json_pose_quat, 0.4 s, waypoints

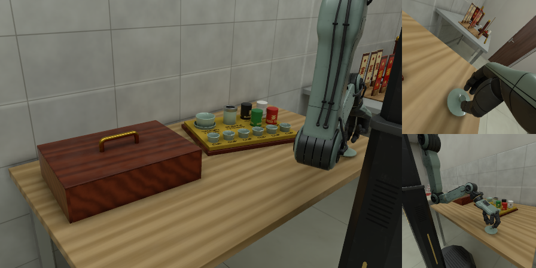R 178 -409 59, 0 -3 -100, -2 -100 3, 28, tips 20 33 148, 30 79 150, 8 80 150, -14 48 80. Base. Camera -281 771 555, 66 -64 -40, -69 -73 3
{"arm": {"position": [0.178, -0.409, 0.059], "rotation": [0.016, 1.000, -0.012, 0.000], "gripper": 0.028, "thumb": [0.020, 0.033, 0.148], "index": [0.030, 0.079, 0.150], "middle": [0.008, 0.080, 0.150], "ring": [-0.014, 0.048, 0.080]}, "base": [0.000, 0.000, 0.000]}

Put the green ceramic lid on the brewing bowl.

{"arm": {"position": [0.179, -0.409, 0.035], "rotation": [0.022, 1.000, -0.012, -0.001], "thumb": [0.020, 0.033, 0.149], "index": [0.031, 0.079, 0.150]}}
